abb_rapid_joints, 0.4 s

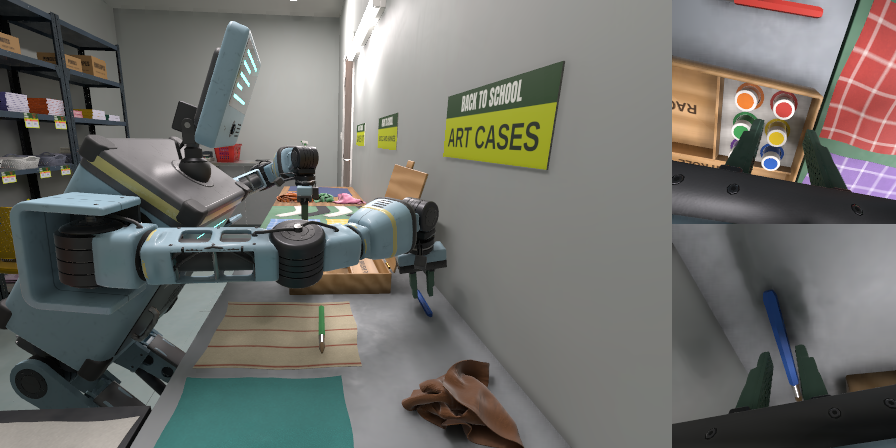R joints 122 -3 -74 41 -103 85 129, 693 18 37, 16 17 -97, -98 -5 -17, 27. L joints 151 77 -90 131 111 -105 62, 363 341 134, 0 0 -100, -10 100 0, 45. Torso joints 275. Base. Camera 502 -790 398, -3 97 -23, 100 3 2
T_ROB_R: MoveAbsJ [122.3,-3.4,-73.7,40.7,-103.3,84.9,129.1], vmax, fine, tool0;
T_ROB_R: g_MoveTo 26.5;
T_ROB_L: MoveAbsJ [150.6,77.4,-90.1,131.3,110.9,-104.8,62.3], vmax, fine, tool0;
T_ROB_L: g_MoveTo 44.6;
Set_torso [274.6];
Set_base [0.0,0.0,0.0];

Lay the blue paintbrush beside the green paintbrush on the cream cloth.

T_ROB_R: MoveAbsJ [121.1,-3.6,-74.1,40.0,-103.8,83.1,129.0], vmax, fine, tool0;
Set_base [-0.2,0.1,0.0];
